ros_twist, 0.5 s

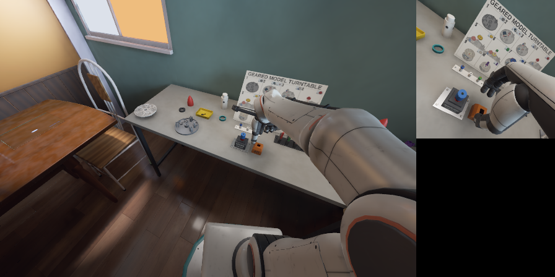R 550 -30 109, 0 0 -100, 91 -41 0, 56, tips 21 28 176, 34 105 178, 8 105 178, -14 57 94, -30 56 84. Camera 20 163 635, 68 6 -73, 8 -100 0

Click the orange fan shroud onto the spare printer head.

twist: {linear: {x: -0.016, y: -0.045, z: -0.061}, angular: {x: 0.00, y: 0.00, z: 0.00}}
gripper: {position: 0.056}
thumb: {thumb_x: 0.000, thumb_y: 0.000, thumb_z: 0.000}
index: {index_x: 0.000, index_y: 0.000, index_z: 0.000}
middle: {middle_x: 0.000, middle_y: 0.000, middle_z: 0.000}
ring: {ring_x: 0.000, ring_y: 0.000, ring_z: 0.000}
little: {little_x: 0.000, little_y: 0.000, little_z: 0.000}
